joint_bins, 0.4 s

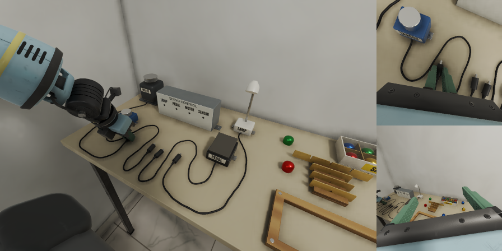R joints 20 70 86 142 -75 68 15, 323 -349 1229, 90 42 -7, 43 -89 18, 110. L joints 15 132 -13 124 -100 26 63, 466 446 857, 42 6 -91, 16 -99 0, 14. Torso joints 328. Base. Head 33 38. Camera 212 46 1241, 66 42 -62, 54 -84 0

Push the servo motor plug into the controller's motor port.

128 128 128 128 128 128 128 255 126 124 147 125 142 145 120 0 128 128 128 128 128 128
